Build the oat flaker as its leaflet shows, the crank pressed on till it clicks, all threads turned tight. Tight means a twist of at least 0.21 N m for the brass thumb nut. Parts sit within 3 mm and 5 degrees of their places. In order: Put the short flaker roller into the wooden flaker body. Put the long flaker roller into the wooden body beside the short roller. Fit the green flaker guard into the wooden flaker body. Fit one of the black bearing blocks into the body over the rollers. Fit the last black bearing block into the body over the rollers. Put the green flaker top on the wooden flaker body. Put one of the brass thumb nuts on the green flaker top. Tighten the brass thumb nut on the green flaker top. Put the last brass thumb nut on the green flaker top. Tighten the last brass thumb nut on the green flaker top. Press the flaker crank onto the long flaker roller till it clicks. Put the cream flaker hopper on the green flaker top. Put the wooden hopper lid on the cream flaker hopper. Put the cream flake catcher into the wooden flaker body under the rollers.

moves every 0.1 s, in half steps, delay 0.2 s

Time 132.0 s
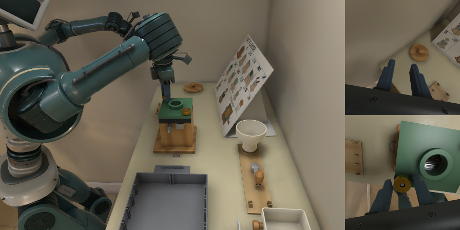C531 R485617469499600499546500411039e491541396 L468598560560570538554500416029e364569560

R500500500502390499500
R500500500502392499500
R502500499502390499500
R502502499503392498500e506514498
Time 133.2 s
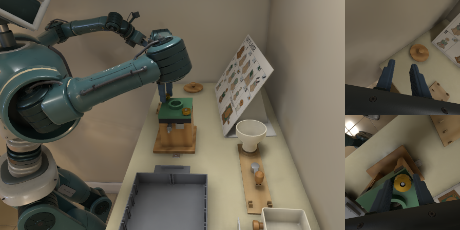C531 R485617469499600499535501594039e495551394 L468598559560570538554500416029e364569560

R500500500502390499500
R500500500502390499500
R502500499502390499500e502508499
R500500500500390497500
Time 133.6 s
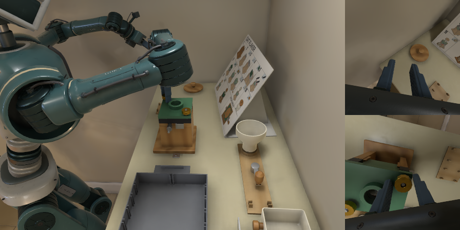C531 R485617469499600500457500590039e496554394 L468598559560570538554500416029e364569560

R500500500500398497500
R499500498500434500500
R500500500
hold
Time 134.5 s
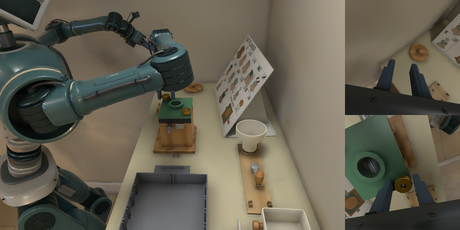C531 R485617469499600499403499523039e497557394 L468598560560570539554500416029e364569560

hold
hold
R501500502500508500500
R501500502500544500500
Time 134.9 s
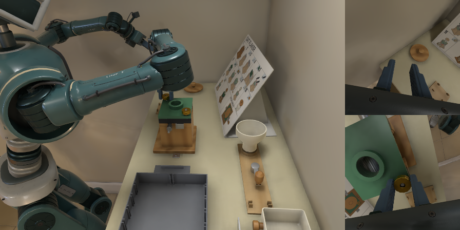C531 R485617469499600499403499523029e496557394 L468598559560570539554500416029e364569560

R501500502500584500500e497486500
R501500502498604501500
R501500502498610501500
R501500502498612501500
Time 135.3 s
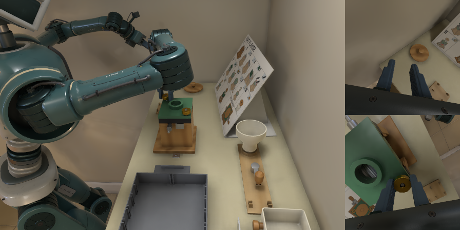C531 R485617469499600500419499559029e496555394 L468598559560570539554500416029e364569560

R501500502498610501500e496482501
R501500502500610503500
R500500503500610503500
R500500503498610501500
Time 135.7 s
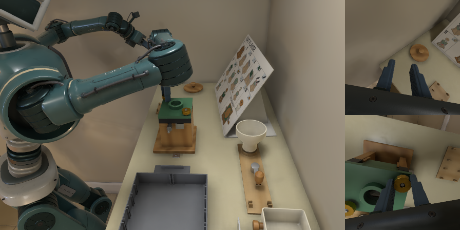C531 R485617469499600499486501599029e495552395 L468598559560570539554500416029e364569560

R500500503498608501500
R500500503498610501500e494480502
R500500503500610503500
R500500503500610503500
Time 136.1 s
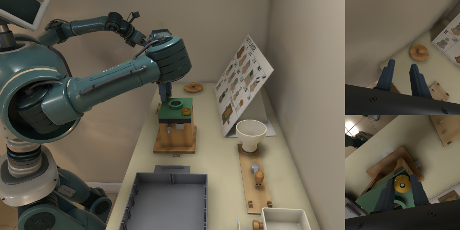C531 R485617469499600500553501585029e495551395 L468598559560570539554500416029e364569560

R500500503500610503500
R500500503498610504500e492480506
R500500503498610504500
R500500503500610503500
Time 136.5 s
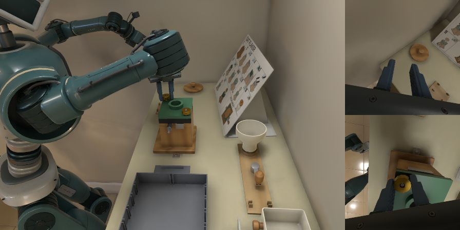C531 R485617469500600500598500521029e494547395 L468598559560570539554500416029e364569560

R498500504500608503500
R498500504500610503500
R498500504501610504500e490478507
R498500504501610504500
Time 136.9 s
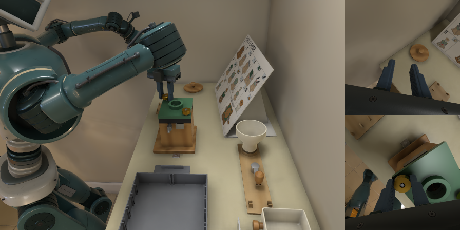C531 R485617469500600499583499445029e492543396 L468598559560570539554500416029e364569560

R498500504501608504500
R499500506500610503500
R499500506501610502500
R499500506501610502500e484472509
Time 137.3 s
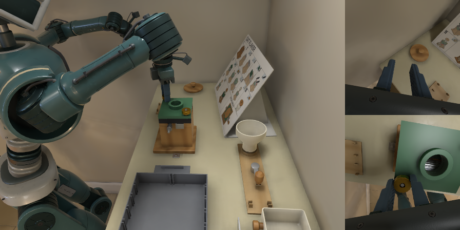C531 R485617469499600499509499400029e489538398 L468598559560570539554500416029e364569560

R498500504500610503500
R496500505500608503500
R496500505500600503500
R496500505500566503500
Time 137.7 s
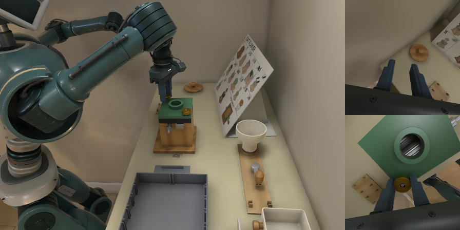C531 R486617469500600499435499424029e486532399 L468598559560570539554500416029e364569560

hold
hold
R496500505501500502500
hold
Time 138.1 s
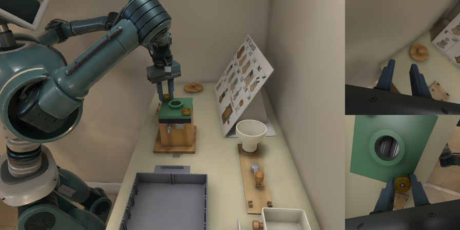C531 R486617469500600499411499455029e485530400 L468598559560570539554500416029e364569560

hold
R496500505501500502510
hold
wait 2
R500500500500492500500
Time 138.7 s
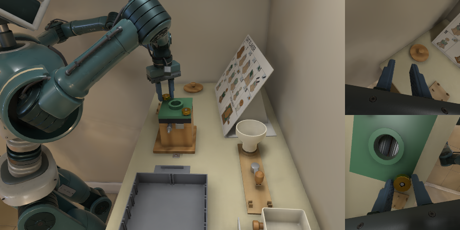C531 R485617469500600500411500455039e485530400 L468598560560570539554500416029e364569560

R500500500500456500500
R500500500500416500500
R502500499502394499500
R502500499502392499500
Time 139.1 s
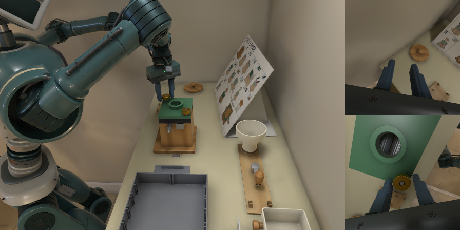C531 R485617469499600499422499437039e486533400 L468598560560570538554500416029e364569560

R502500499502390499500e511520492
R502500499503392498500
R500500500502392496500
R500500500500392497500
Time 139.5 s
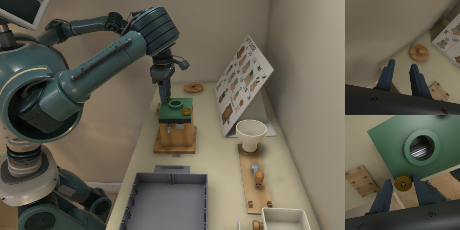C531 R485617469498600499481499402039e489537398 L468598559560570538554500416029e364569560

R500500500502390499500
R502500499502392499500
R499500498502392499500e508516497
R500500500500390497500
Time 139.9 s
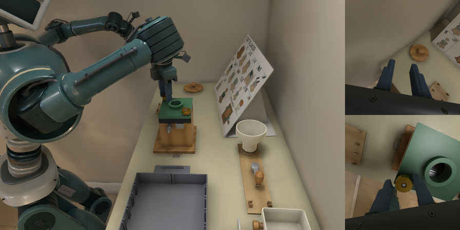C531 R485617469499600500557500418039e491542396 L468598560560570538554500416029e364569560

R500500500502390499500
R502500499502392499500
R502500499502390499500
R500502500502390499500e503510500
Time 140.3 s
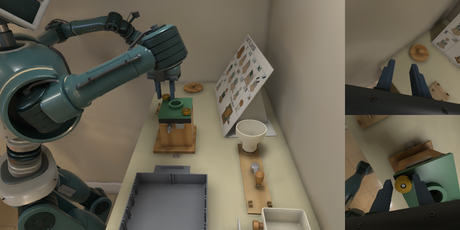C531 R485617469499600499600501493039e494547395 L468598560560570538554500416029e364569560

R500500500502390499500
R500500500502390499500
R500500500502390499500
R500500500502392499500
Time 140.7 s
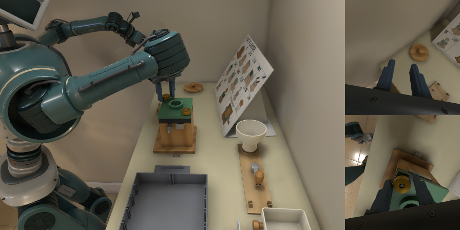C531 R485617469499600499574501567039e495550395 L468598560560570538554500416029e364569560

R500500500502392499500e503510498
R500500500502392499500
R500500500500392497500
R502502499500390497500
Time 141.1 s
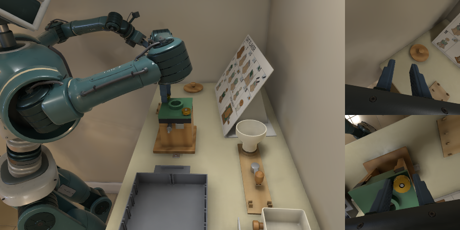C531 R485617469499600500503501600039e496553395 L468598560560570539554500416029e364569560

R500500500502390499500
R500500500502392499500e502508499
R500500500502390499500
R500500500502398499500
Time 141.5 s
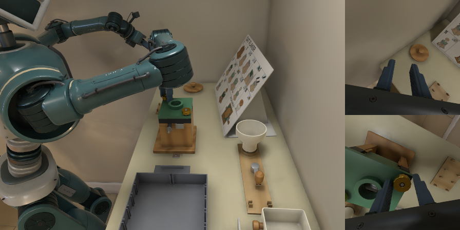C531 R485617469499600499438500579039e496556395 L468598560560570538554500416029e364569560

R500500500502436499500
R500500500500476500500
hold
R500500500500500500500
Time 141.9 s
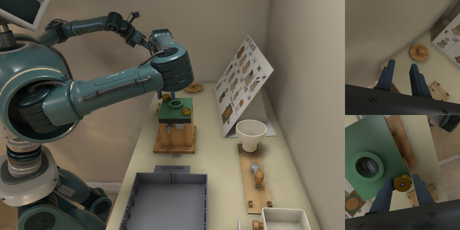C531 R485617469499600500403499523039e497557394 L468598559560570538554500416029e364569560

hold
R500500500500500500461
hold
hold
hold
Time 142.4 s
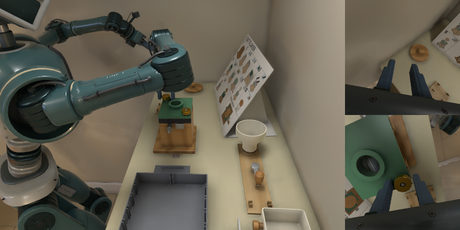C531 R485617469499600500402499521032e497558394 L468598559560570539554500416029e364569560

R502500499500508500500
R500500500500544500500
R500500500498584501500e497486500
R500500500498604501500
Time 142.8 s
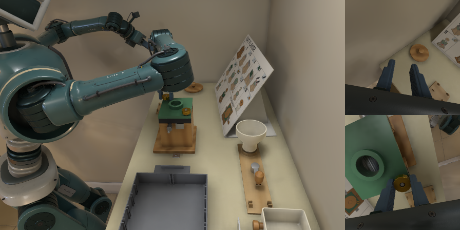C531 R485617469499600500403499523028e497558394 L468598560560570538554500416029e364569560

R500500500498608501500
R500500500500610503500
R498500501500610503500e497486502
R498500501500608503500
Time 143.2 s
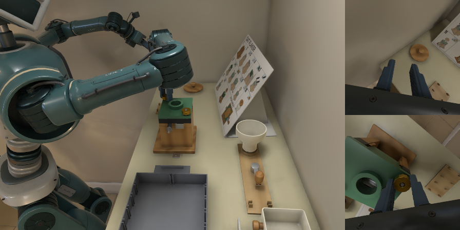C531 R485617469500600500448500586028e496555394 L468598559560570539554500416029e364569560

R498500501500610503500
R498500501500610503500e495484504
R500500503500608503500
R498500504500610503500
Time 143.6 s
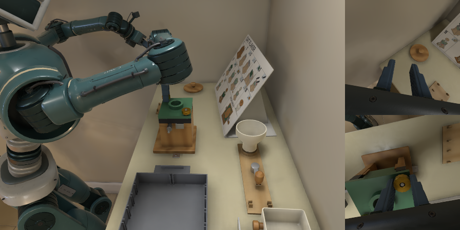C531 R485617469500600499515501599028e495552395 L468598559560570539554500416029e364569560

R498500504500608503500
R498500504500610503500e495486504
R498500504500608503500
R499500506500608503500e494482505
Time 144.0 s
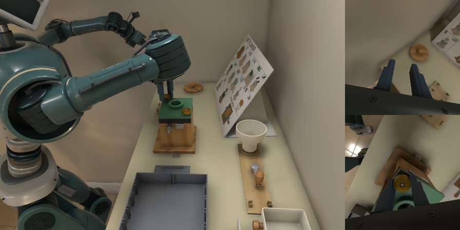C531 R485617469500600499587500549028e494548395 L468598559560570539554500416029e364569560

R499500506500610503500
R499500506501610504500
R499500506501610504500e492482506
R499500506501610504500
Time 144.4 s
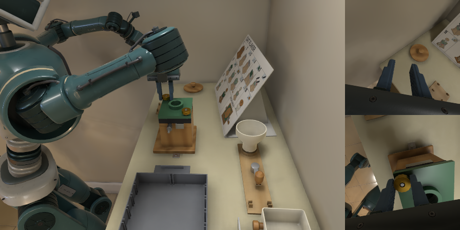C531 R485617469500600499598500482028e493546396 L468597559560570539554500416029e364569560

R499500506500608503500
R499500506500608503500
R499500506501610502500e489478505
R499500506501610502500
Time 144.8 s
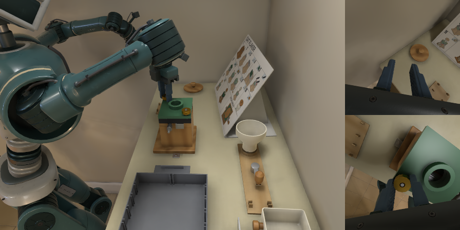C531 R485617469500600499547499412028e491541397 L468598559560570539554500416029e364569560

R499500506500608503500
R499500506500608503500e486474508
R499500506501608502500
R499500506500608503500
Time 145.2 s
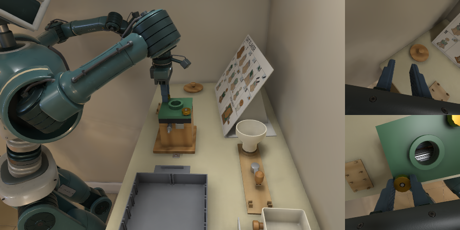C531 R485617469499600499469499405028e488536398 L468598559560570539554500416029e364569560

R498500504500602503500
R498500504500564503500
R498500504501524502500
hold
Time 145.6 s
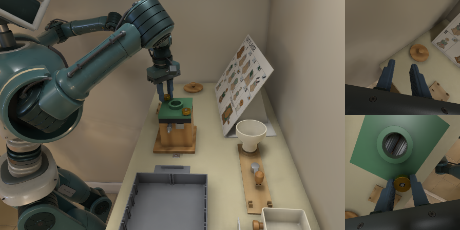C531 R486617469500600499413499451028e485531400 L468598559560570539554500416029e364569560

R498500504501500502500
R498500504501500502511
hold
hold
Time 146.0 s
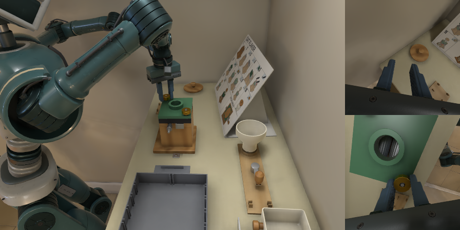C531 R486617469500600499411499455028e485531400 L468598559560570539554500416029e364569560

hold
R500500500500492500500
R500500500500454500500
R500500500502414499500
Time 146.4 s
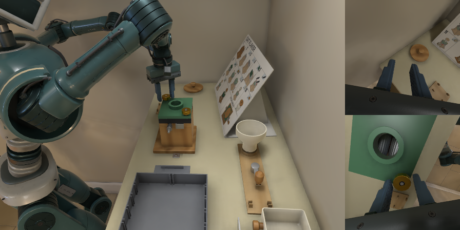C531 R485617469499600500411499455039e485531400 L468598560560570539554500416029e364569560

R502500499502396499500
R502500499500392497500e512522493
R500500500500392497500
R500500500502390499500
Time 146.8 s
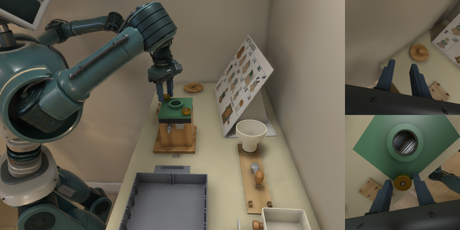C531 R485617469499600500453499412039e489536398 L468598559560570539554500416029e364569560

R502500499502390499500
R502500499502392499500e510518493
R500500500502392499500
R500500500502390499500
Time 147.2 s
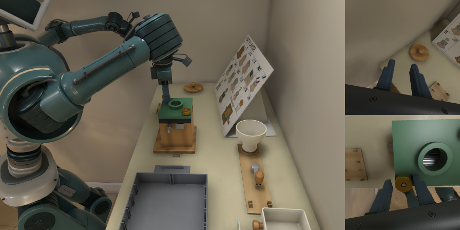C531 R485617469499600499521500402039e491540397 L468598559560570538554500416029e364569560

R500502500502390499500
R500502500502392499500
R500500500503390498500e505512496
R502500499503390498500
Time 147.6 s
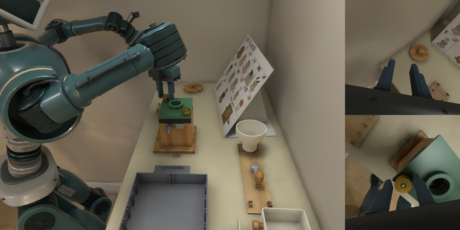C531 R485617469499600499585501447039e493545396 L468598559560570539554500416029e364569560

R502500499500390497500
R500500500500390497500
R498500501502390499500
R499500498502392499500e503510498
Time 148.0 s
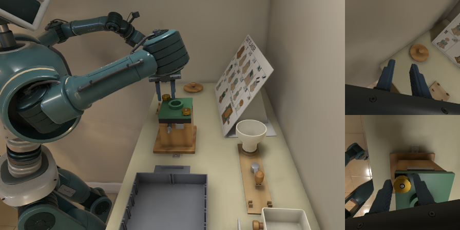C531 R485617469499600499594501534039e494549395 L468598559560570539554500416029e364569560

R502500499502392499500
R500500500502392499500
R500500500502392499500
R500500500500390497500
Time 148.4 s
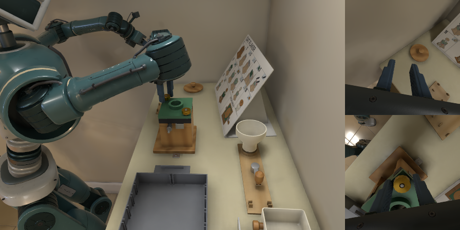C531 R485617469499600500541501591039e495552395 L468598559560570538554500416029e364569560

R500500500500390497500e502506499
R500500500502392499500
R500500500502392499500
R502502499502390499500
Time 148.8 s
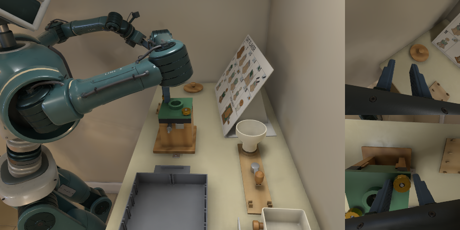C531 R485617469499600500464500593039e496554394 L468598559560570538554500416029e364569560

R500500500500390497500
R500500500500398497500e501506502
R498500501500436500500
R500500500500476500500
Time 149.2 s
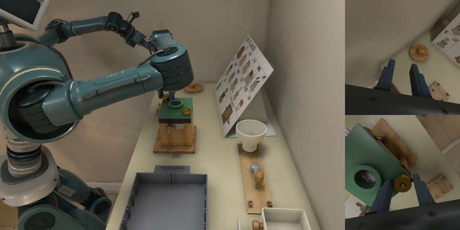C531 R485617469499600500412499548039e497557394 L468598559560570538554500416029e364569560

hold
R500500500500500500500
hold
R500500500500500500461
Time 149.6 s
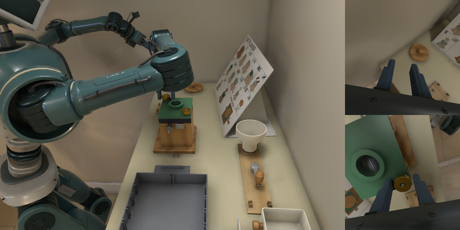C531 R485617469499600500402499520039e497557394 L468598559560570539554500416029e364569560

hold
hold
hold
R502500499500508500500
R502500499498544501500
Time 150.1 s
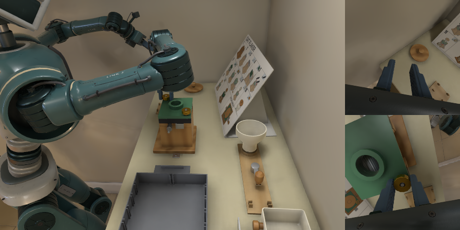C531 R485617469499600500402499520029e497557394 L468598560560570538554500416029e364569560

R500500500498584501500
R500500500498606501500e497486500
R500500500498610501500
R500500500500610503500
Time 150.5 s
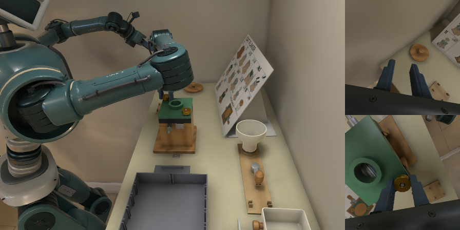C531 R485617469499600500418500557029e496556394 L468598560560570539554500416029e364569560

R500500500500608503500
R498500501500610503500e495482504
R498500501498610501500
R498500501498610501500
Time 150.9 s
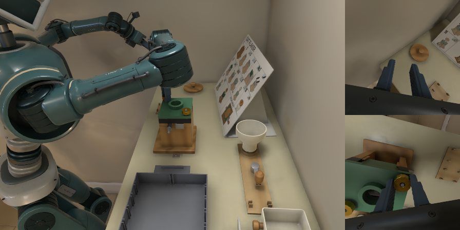C531 R485617469499600500475500597029e496555394 L468598559560570539554500416029e364569560

R498500501500610503500
R498500504500610503500
R498500504498608504500e495484506
R498500504500608503500
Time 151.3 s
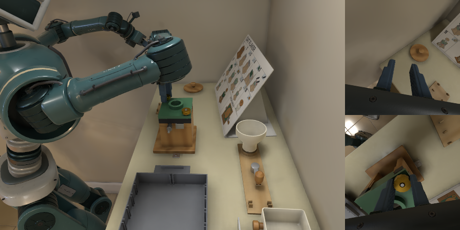C531 R485617469500600500552500585029e495551394 L468598559560570539554500416029e364569560

R498500504500610503500
R499500506500610503500
R499500506500610503500e493482508
R499500506500608503500
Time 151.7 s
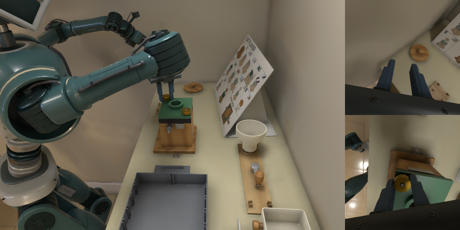C531 R485618469500600499599500512029e494547395 L468598559560570539554500416029e364569560

R499500506500608503500
R499500506500610503500
R499500506501610502500e491478504
R499500506501610502500
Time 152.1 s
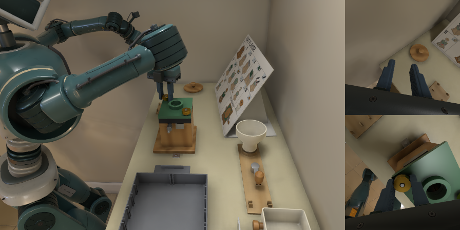C531 R485618469500600499584500445029e493544396 L468598559560570539554500416029e364569560

R499500506501608502500
R499500506501608502500
R499500506500610503500e486474508
R499500506500610503500
